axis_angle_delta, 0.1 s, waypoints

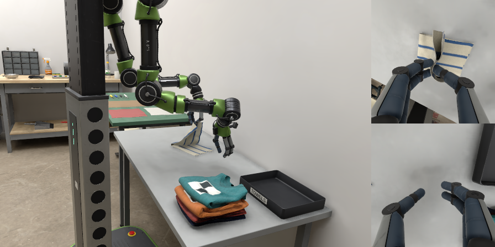R 398 -334 908, 18 0 -98, -3 -100 -1, 32, tips 0 -25 145, 12 24 146, -12 24 146. L 488 19 949, -4 17 -98, 22 -96 -18, 0, tips 0 7 143, 12 -8 145, -12 -8 145. Base. Camera -447 -1231 1372, 55 79 -27, 83 -56 5

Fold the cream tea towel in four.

right position: 0.0 -0.1 -0.1; gripper: 3.1; thumb: 0.0 0.1 0.0; index: 0.0 -0.1 0.0; middle: 0.0 0.0 0.0
left position: 0.4 -2.0 -2.2; rotation: 0.62 0.73 -0.30 0.2; thumb: 0.0 -0.5 -0.2; index: 0.0 0.4 -0.1; middle: 0.0 0.5 -0.2
base: 0.0 0.0 0.0
